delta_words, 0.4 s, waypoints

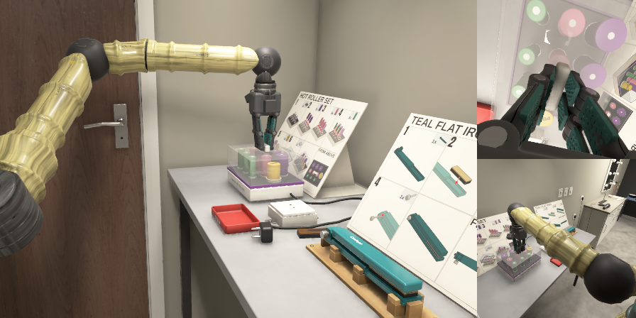R 76 247 1234, 0 100 0, 95 0 30, 16. Camera 1240, 0 23 97, 100 -1 0

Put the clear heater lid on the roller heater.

R down 4 open 14
